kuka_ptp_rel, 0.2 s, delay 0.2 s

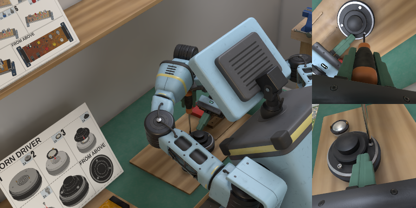R joints 107 54 -82 110 122 -45 -54, 489 -89 68, 0 85 -53, 100 1 1, 0. L joints 135 0 -75 73 -83 108 -157, 507 -48 205, -1 0 -100, 79 61 -1, 29. Torso joints 311. Base. Camera -456 1145 1360, 55 -58 -60, -76 -64 -7

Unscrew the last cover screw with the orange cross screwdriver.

R: PTP_REL {A1 -0.24, A2 -0.06, A3 -0.04, A4 -0.21, A5 0.07, A6 0.02, A7 -0.28}
L: PTP_REL {A1 0.72, A2 0.65, A3 -2.48, A4 0.87, A5 1.60, A6 -2.21, A7 11.28}
L: GRIP(0.0)
SET_torso({t1 1.4})
